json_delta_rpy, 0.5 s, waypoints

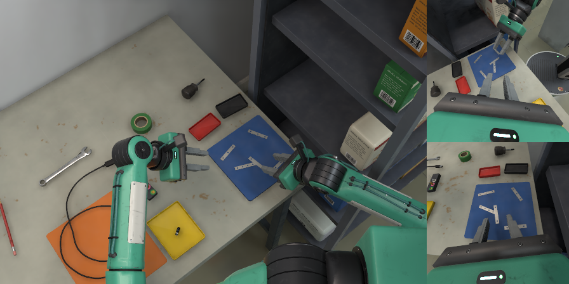R 499 261 58, 45 58 -68, 79 -62 0, 40. L 443 441 170, 27 -70 -66, -96 -12 -27, 26. Camera -99 355 1279, 47 5 -88, 6 -100 -2

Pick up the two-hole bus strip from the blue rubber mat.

{"right": {"position": {"x": 3.1, "y": 14.3, "z": -22.0}, "rotation": {"roll": 3.4, "pitch": -2.4, "yaw": 0.4}, "grip": 0.16}, "left": {"position": {"x": 0.1, "y": 0.1, "z": -0.2}}}
